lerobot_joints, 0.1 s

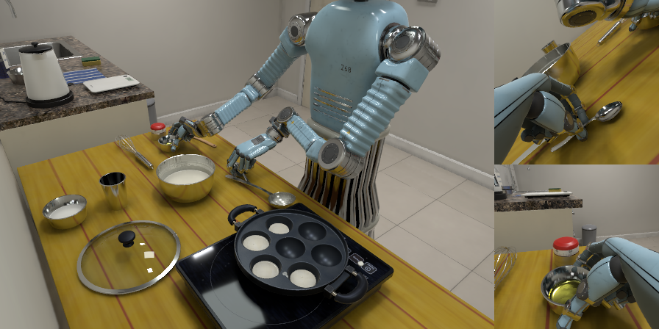R joints 2 42 -19 97 -19 -94 150, 404 -510 809, 61 -21 -77, -34 -94 0, 82, tips 16 36 128, 26 137 127, 7 132 127, -10 65 58, -22 62 51. L joints 38 2 -92 101 -17 -92 94, 296 -195 797, 0 -9 -100, -97 22 -2, 3, tips 16 -74 127, 26 -94 127, 7 -95 128, -9 -63 68, -20 -61 59. Torso joints 441. Camera 902 665 1458, -51 -69 -52, -81 59 0
{"right_j1.pos": 2.4, "right_j2.pos": 42.1, "right_j3.pos": -19.2, "right_j4.pos": 97.2, "right_j5.pos": -18.7, "right_j6.pos": -93.7, "right_j7.pos": 150.5, "right_grip.pos": 76, "right_thumb_x.pos": 16.4, "right_thumb_y.pos": 35.8, "right_thumb_z.pos": 127.7, "right_index_x.pos": 25.6, "right_index_y.pos": 136.8, "right_index_z.pos": 126.8, "right_middle_x.pos": 6.7, "right_middle_y.pos": 132.3, "right_middle_z.pos": 126.6, "right_ring_x.pos": -9.6, "right_ring_y.pos": 64.5, "right_ring_z.pos": 57.5, "right_little_x.pos": -21.8, "right_little_y.pos": 62.3, "right_little_z.pos": 50.9, "left_j1.pos": 38.4, "left_j2.pos": 1.8, "left_j3.pos": -92.5, "left_j4.pos": 100.7, "left_j5.pos": -16.7, "left_j6.pos": -92.3, "left_j7.pos": 94.5, "left_grip.pos": 3, "left_thumb_x.pos": 15.9, "left_thumb_y.pos": -74.1, "left_thumb_z.pos": 126.7, "left_index_x.pos": 26.0, "left_index_y.pos": -93.8, "left_index_z.pos": 127.5, "left_middle_x.pos": 7.0, "left_middle_y.pos": -94.5, "left_middle_z.pos": 127.6, "left_ring_x.pos": -9.2, "left_ring_y.pos": -62.6, "left_ring_z.pos": 67.7, "left_little_x.pos": -20.5, "left_little_y.pos": -60.8, "left_little_z.pos": 59.1, "t1.pos": 441.1}

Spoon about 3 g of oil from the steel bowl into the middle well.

{"right_j1.pos": 2.3, "right_j2.pos": 42.1, "right_j3.pos": -19.2, "right_j4.pos": 97.2, "right_j5.pos": -18.7, "right_j6.pos": -93.8, "right_j7.pos": 150.5, "right_grip.pos": 62, "right_thumb_x.pos": 16.9, "right_thumb_y.pos": 45.0, "right_thumb_z.pos": 128.8, "right_index_x.pos": 24.3, "right_index_y.pos": 125.8, "right_index_z.pos": 127.2, "right_middle_x.pos": 7.2, "right_middle_y.pos": 124.3, "right_middle_z.pos": 125.8, "right_ring_x.pos": -9.8, "right_ring_y.pos": 65.0, "right_ring_z.pos": 57.5, "right_little_x.pos": -21.1, "right_little_y.pos": 62.3, "right_little_z.pos": 50.7, "left_j1.pos": 38.4, "left_j2.pos": 1.8, "left_j3.pos": -92.5, "left_j4.pos": 100.7, "left_j5.pos": -16.7, "left_j6.pos": -92.3, "left_j7.pos": 94.5, "left_grip.pos": 0, "left_thumb_x.pos": 15.9, "left_thumb_y.pos": -77.0, "left_thumb_z.pos": 125.9, "left_index_x.pos": 25.9, "left_index_y.pos": -92.9, "left_index_z.pos": 127.3, "left_middle_x.pos": 6.9, "left_middle_y.pos": -93.4, "left_middle_z.pos": 127.3, "left_ring_x.pos": -9.3, "left_ring_y.pos": -62.7, "left_ring_z.pos": 67.6, "left_little_x.pos": -19.6, "left_little_y.pos": -60.7, "left_little_z.pos": 59.6, "t1.pos": 441.2}
